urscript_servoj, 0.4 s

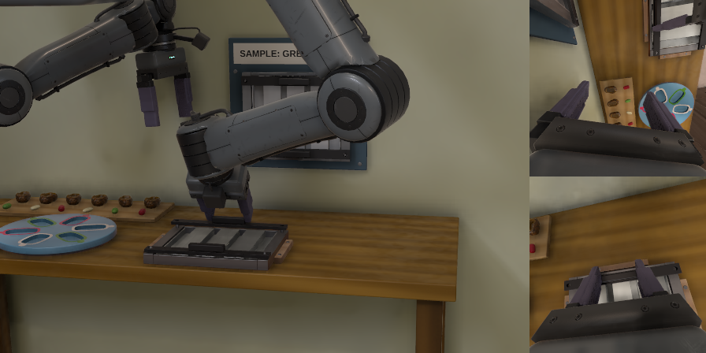R joints -7 39 -63 116 49 -50 -155, 341 -167 51, 66 0 -75, 0 -100 0, 58. L joints 20 -10 -33 94 21 -114 87, 463 -22 200, -1 -11 -99, -95 31 -3, 94. Torso joints 588. Camera -1105 -565 460, 95 22 -23, 22 -98 -2
servoj([-0.1285, 0.6828, -1.0986, 2.0199, 0.8498, -0.8744, -2.7075]) # right
rq_move(97) # right
servoj([0.3458, -0.1708, -0.5794, 1.6429, 0.3604, -1.9922, 1.5237]) # left
rq_move(0) # left
set_torso([0.588])

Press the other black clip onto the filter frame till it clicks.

servoj([-0.1255, 0.6739, -1.0958, 1.9788, 0.8169, -0.8527, -2.6699]) # right
rq_move(119) # right
